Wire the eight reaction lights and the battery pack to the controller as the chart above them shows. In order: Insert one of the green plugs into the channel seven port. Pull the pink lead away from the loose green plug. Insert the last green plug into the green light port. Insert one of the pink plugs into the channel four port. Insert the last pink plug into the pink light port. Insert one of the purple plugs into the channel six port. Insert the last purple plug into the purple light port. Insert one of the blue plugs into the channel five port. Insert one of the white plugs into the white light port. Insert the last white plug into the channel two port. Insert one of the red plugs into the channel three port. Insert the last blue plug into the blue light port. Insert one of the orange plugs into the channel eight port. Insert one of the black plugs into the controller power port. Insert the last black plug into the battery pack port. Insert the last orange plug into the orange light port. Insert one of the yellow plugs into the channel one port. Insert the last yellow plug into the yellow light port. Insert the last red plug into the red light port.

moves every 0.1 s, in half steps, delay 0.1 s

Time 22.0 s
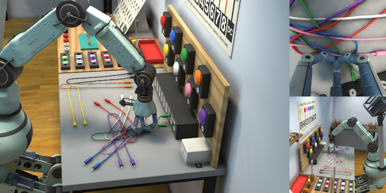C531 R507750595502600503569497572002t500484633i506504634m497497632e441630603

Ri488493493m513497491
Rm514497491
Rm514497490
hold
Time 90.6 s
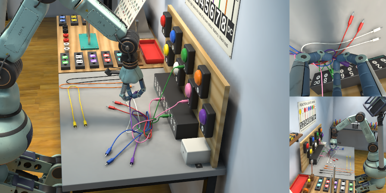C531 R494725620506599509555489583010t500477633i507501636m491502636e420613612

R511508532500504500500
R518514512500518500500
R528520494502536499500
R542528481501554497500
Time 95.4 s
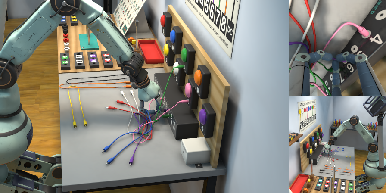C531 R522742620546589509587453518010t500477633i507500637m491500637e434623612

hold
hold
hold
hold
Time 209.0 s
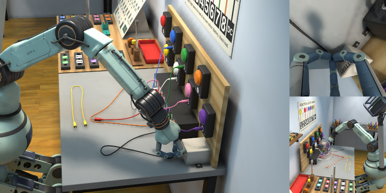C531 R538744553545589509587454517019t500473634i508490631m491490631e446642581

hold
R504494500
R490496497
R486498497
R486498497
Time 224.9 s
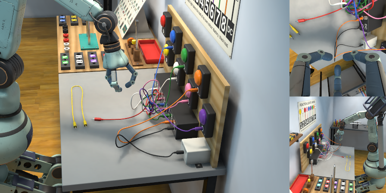C531 R480702588519596481565473429030t500477633i520511632m480511632e392601611

R418566549513558510500
R416566550514560508500
R415566551515560505500
R418564547512554504500
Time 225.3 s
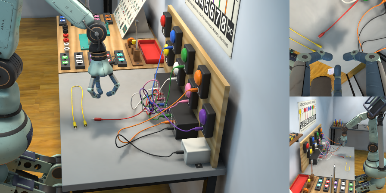C531 R461716599506599484530483406030t500477633i520511632m480511632e389601611

R424560543510538503500
R437554537507520502500
R453544527
R471532518503502501500
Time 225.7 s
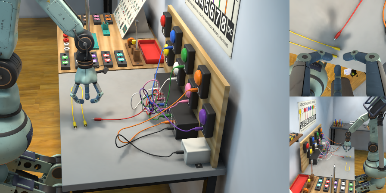C531 R447728606502599488512487401030t500477633i520511632m480511632e388601611

R486518508
hold
R500500500
hold
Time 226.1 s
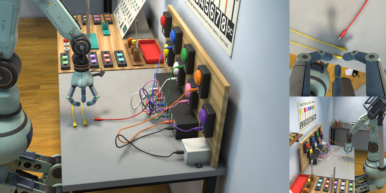C531 R445730608502599488511488401030t500477633i520511632m480511632e389601611

R500502500
R502522499498494501500
R505544496498488501500
R506558493501484502500
R504560494500484500500
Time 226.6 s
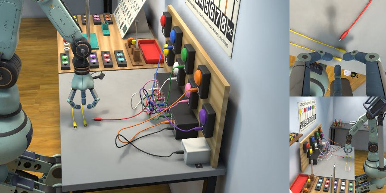C531 R446737607502599488517488402030t500477633i520511632m480511632e397603611

R500558496
R501550497
R501536497500500500500
R500522500
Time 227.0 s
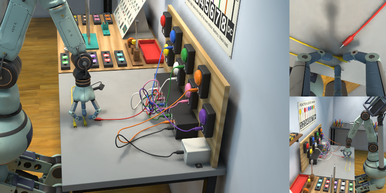C531 R446748606502599488523488403030t500477633i520511632m480511632e409607612

R500510500
hold
hold
Ri492496502m508496502
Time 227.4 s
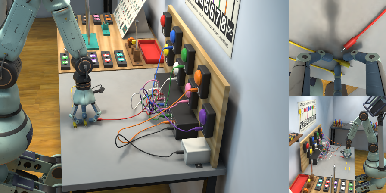C531 R446750606502599488523488403029t500478631i520511632m480511632e410608612

hold
Ri492496502m508496502
Ri491495499m509494499
Rt500498503i490494498m510494498
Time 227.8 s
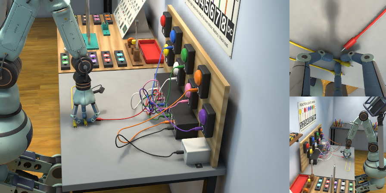C531 R446750606502599488523488403018t500478631i512507635m488508635e410608612

Ri490494497m510494497
Ri489495496m511495496
Ri488496494m512495494
Ri488497494
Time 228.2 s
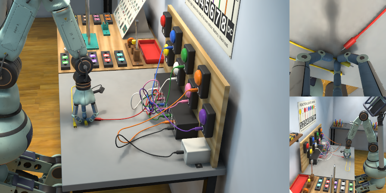C531 R446750606502599488523488403009t500478631i508502635m492503636e410608612

Rm511497494
hold
hold
R500498500
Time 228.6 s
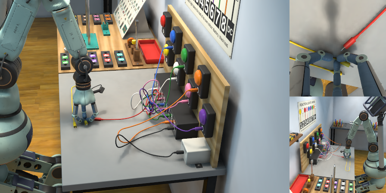C531 R446750606503599488523488403009t500478632i507502636m492502636e410608612

R500490500
R498472507
R501452519500496500500
R510438548500482500500
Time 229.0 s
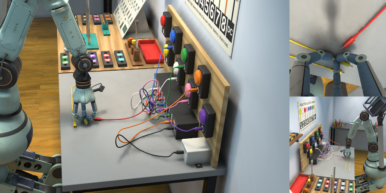C531 R446745607502599488523488403010t500477633i507501636m492501636e403605612

R524434572500466500500
R535440589501450502500
R542448597501440502500
R548460600501436502500
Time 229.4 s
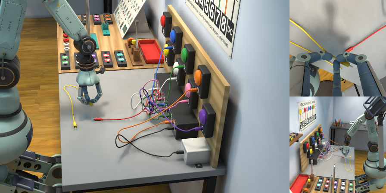C531 R452732623506599489550487414010t500477634i507501636m492501636e396603612

R553470602501434502500
R561484601503434501500
R567496599502434499500
R570508595502434499500
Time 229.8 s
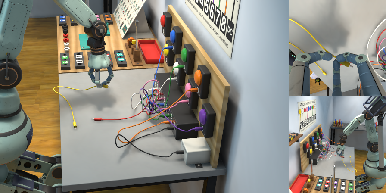C531 R464726645510599493585488448010t500477634i507501636m492501636e404606618

R573516594502434499500
R581524586502434499500
R585530574502436499500
R594540558502444499500
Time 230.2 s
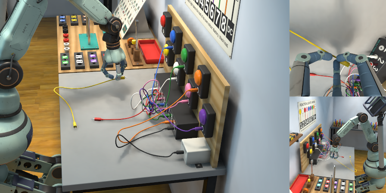C531 R480730665512599498599488494010t500477634i507501636m492501636e419615628

R596548537502458499500
R588550521502476499500
R572542513
R549530509
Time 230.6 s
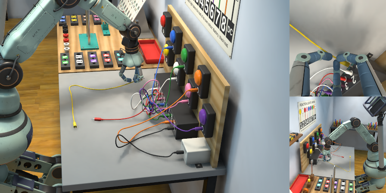C531 R499739673511599502597489520010t500477634i507501636m492501636e433628635

R529518504
R515510500
hold
hold
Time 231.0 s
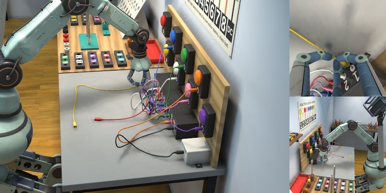C531 R505743674511599502597488520010t500477634i507501636m492501636e436631636

hold
R502500495
R507502491
R510506492
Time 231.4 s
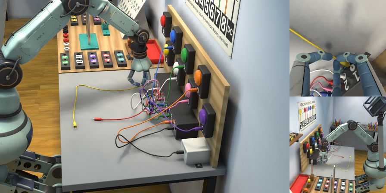C531 R505743673512599502597488520010t500477634i507501636m492501636e436632636

R512510493
R513510495
R511508496
R508500499
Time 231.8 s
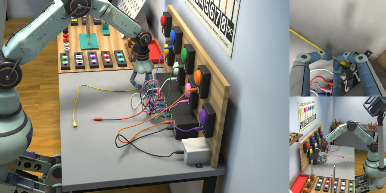C531 R508745672512599502597488520010t500477634i507501636m492501636e438634636

R505492502499500498500
R506486504501500491500
R510486503503500481500
R516490502506500472500
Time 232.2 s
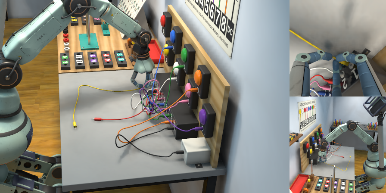C531 R509743672518598503596482520011t500476634i508498635m492499636e436631635

R519494503506500466500
R521496505507500463500
R526494507508500460500
R530494510507498474500
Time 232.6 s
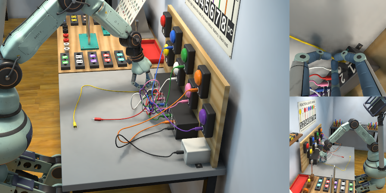C531 R512742672542591507589458518017t500473635i508491633m492493634e432627634

R532494511504498488500
R531496507502500495500
hold
hold
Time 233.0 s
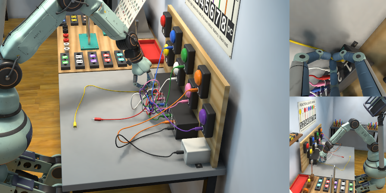C531 R514742673545589508587454518019t500473634i508490632m492491632e432627634

hold
hold
hold
R505498502
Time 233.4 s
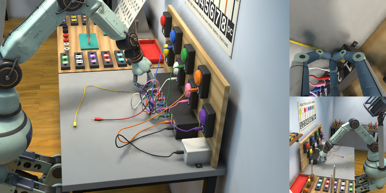C531 R514742673546589508587454518019t500473634i508490632m492491632e432627634

R491500499
R486500497
R486500497
R491500499i487502493
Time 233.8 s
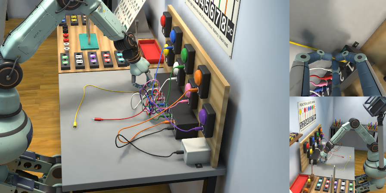C531 R511742673546588509586453518010t500477633i508498636m492499636e431625634

Ri487500492m512499492
Ri487498492
Rm512497492
Rt500508499i502506495m498506495
R497498499t500502499i516514495m486513494
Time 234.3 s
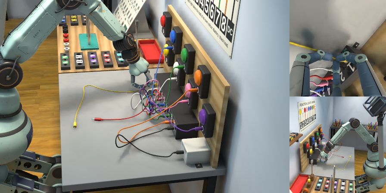C531 R511742673546588509586453518010t500478633i508500636m491501636e431625634

Rt500500499i517515494m484514494
R500494500i513512496m487510497
R500494500t500498500i503503501m497503501
R494482500i498499502m502499502
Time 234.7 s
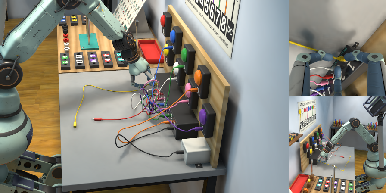C531 R511741673546588509586453518034t500478632i523514630m477514630e430625633

R486468497
R472452494i498498501m502498501
R455444490
R438452485499510503500i499499501
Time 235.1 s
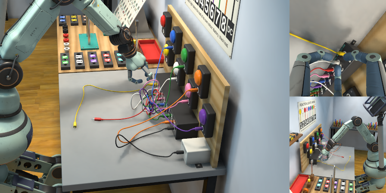C531 R505732671547588509586452518030t500477633i521512632m480512632e423618630

R426470482498522505500
R416480477497540510500
R410482469496558512500
R410484456495566515500
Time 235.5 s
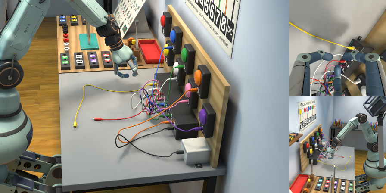C531 R487726665542590495590457493029t500477633i520511633m480511632e412611627

R417490447498566516500
R421496436500568515500
R430502431500566515500
R436508424502566516500
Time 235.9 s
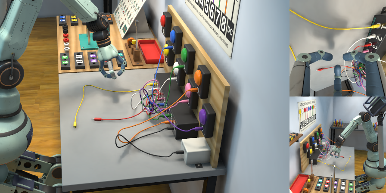C531 R470725652526594478580466451029t500477633i520511633m480511632e406607622

R442512418504566516500
R443512415506566515500
R442514413506566515500
R444514412507566512500
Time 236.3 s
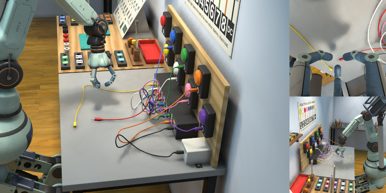C531 R456727633504597475550476417029t500477633i520511633m480511632e402605617

R445512414509566512500
R445512414510564509500
R446514416509560507500
R449514423507542506500
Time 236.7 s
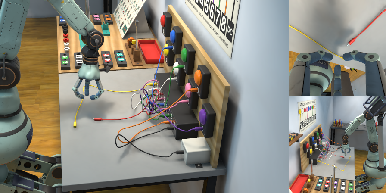C531 R444730615487598485507486401029t500477633i520511633m480511632e397603612

R457512433503522503500
R468514450501510502500
R479514469
R490510485
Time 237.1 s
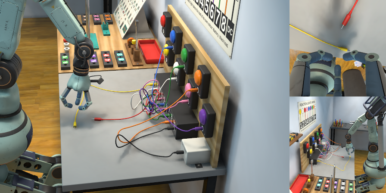C531 R436733604484598489496488401029t500477633i520511633m480511632e395602611

hold
hold
hold
R502518499500502500500
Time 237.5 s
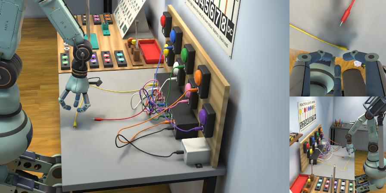C531 R436734603484598488496488401029t500477633i520511633m480511632e395602611

R502536499500504500500
R504548500500506500500
R504550500499506498500
R502546499
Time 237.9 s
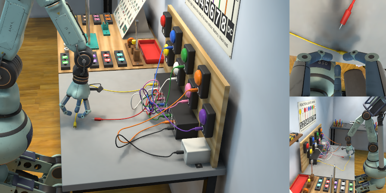C531 R437743603484598489492487401029t500477633i520511633m480511632e405606611

R500538500
R500528500500500500500
R500520500
R500510500
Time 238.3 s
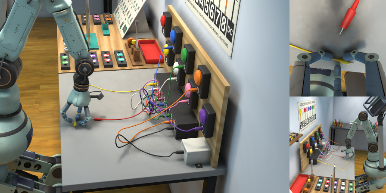C531 R437750603483598489492487401029t500477632i520511633m480511632e412609611

hold
hold
Ri492496502m508496502
hold
Ri494497502m508496502
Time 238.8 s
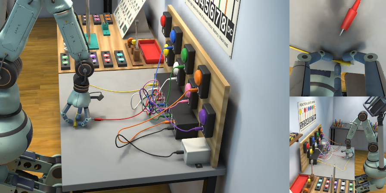C531 R437750603484598489492488401021t500478632i514509634m485509634e412609611

R500502500i501499503m509494499
Rt500499501i504501504m510494498
Rt500498501i506502504m510494497
Rt500498501i506503504m511494496
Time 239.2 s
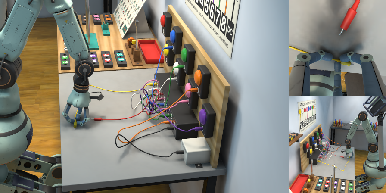C531 R437750603484598489492487401015t500477633i513507635m491504635e412609611

hold
hold
Rm507498496
hold
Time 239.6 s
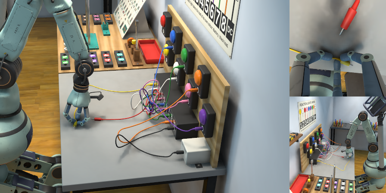C531 R437750603484598489492487401015t500476633i514507635m494502635e412609611

Rm506499497
Ri503503503
R502502499
R502498499
hold
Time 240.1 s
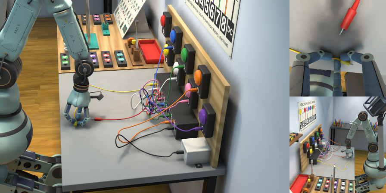C531 R437749603484598489492487401015t500476633i516508636m495502635e412608611

R500500500i501502502
Ri500502501
hold
Ri491497502m509496499
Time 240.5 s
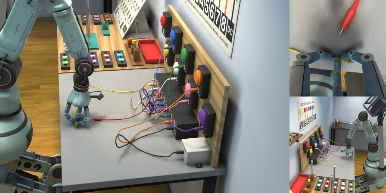C531 R437749603484598489492487401016t500476633i516508636m495502635e412608611

Rm513494490
Ri492497501
Rm513496488
Ri494498500m513498489
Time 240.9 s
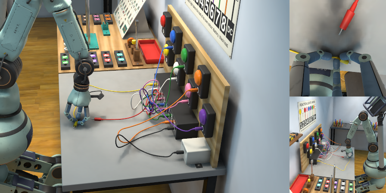C531 R437749603484598489492487401014t500475634i514506638m495498636e411608611

hold
Rm513499490
hold
hold
hold
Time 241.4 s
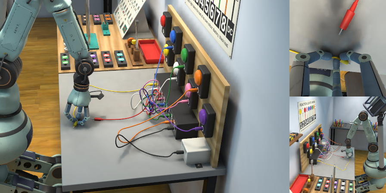C531 R437749603484598489492487401014t500475634i514506638m495499636e411608611

R498504501t500503499i506506493m484513497
Rt500504499i507507492m479517496
R498502501i508507491m479517494
R500496500t500500499i504503498m491507499
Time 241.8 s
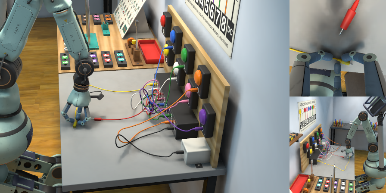C531 R437749603484598489492487401030t500479633i519512631m479513631e412608611

R500490500t500499500i501500502m500500501
R500486500m504496502
R500488504
R499494509
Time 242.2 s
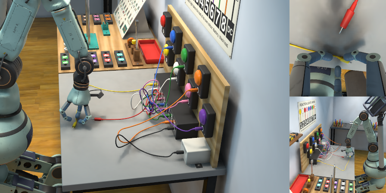C531 R437747604484598489492487401031t500477633i520512632m479512632e409607611

R500504506
R501512502
R500514500
R500512500
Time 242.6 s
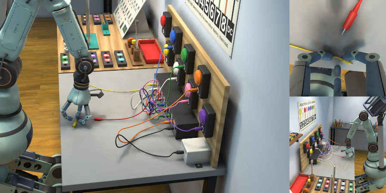C531 R437749605484598489492487401030t500477633i520512633m480511632e411608612

hold
hold
hold
hold
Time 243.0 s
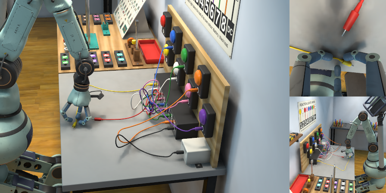C531 R437749605484598489492487401030t500477633i520512633m480511632e412608612

hold
Ri493495502m508496502
hold
Ri492495502m508496502
Ri491495500m509495500
Ri490495498m510494498
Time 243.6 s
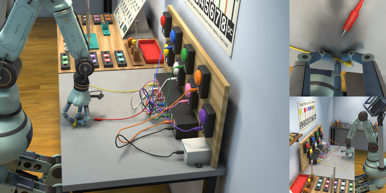C531 R437749605484598489492487401019t500478633i513507635m487507634e412608612

Ri489494496m510494497
Ri489494494m511494495
Ri488494493m512495493
Ri487495492
